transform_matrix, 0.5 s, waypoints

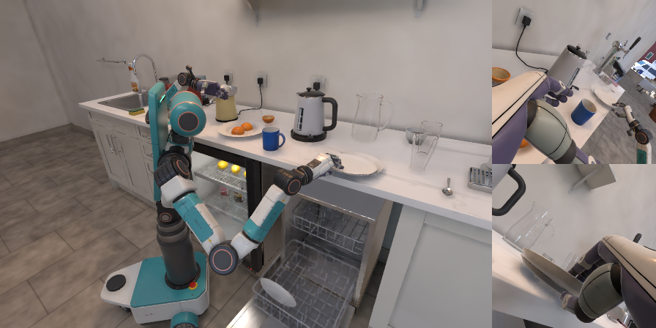R 681 -238 757, 75 32 -57, 53 22 82, 19, tips 15 30 121, 21 65 123, 4 64 123, -13 65 120, -27 67 108. L 281 251 953, 20 -92 -33, -98 -22 3, 93, tips 15 10 122, 21 -103 119, 4 -105 123, -13 -106 119, -28 -102 98. Camera 286 -1034 1232, 9 88 -47, 99 -12 -5
right matrix: -0.387 0.531 0.754 0.681 0.922 0.218 0.320 -0.238 0.006 0.819 -0.573 0.757; gripper: 0.019; thumb: 0.015 0.030 0.121; index: 0.021 0.065 0.123; middle: 0.004 0.064 0.123; ring: -0.013 0.065 0.120; little: -0.027 0.067 0.108
left matrix: 0.100 -0.975 0.198 0.281 -0.319 -0.220 -0.922 0.251 0.943 0.029 -0.333 0.953; gripper: 0.093; thumb: 0.015 0.010 0.122; index: 0.021 -0.103 0.119; middle: 0.004 -0.105 0.123; ring: -0.013 -0.106 0.119; little: -0.028 -0.102 0.098

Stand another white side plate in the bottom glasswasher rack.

right matrix: -0.387 0.530 0.754 0.687 0.922 0.217 0.320 -0.234 0.006 0.820 -0.573 0.753; gripper: 0.018; index: 0.021 0.062 0.123; middle: 0.004 0.062 0.123; ring: -0.013 0.062 0.120; little: -0.027 0.073 0.108
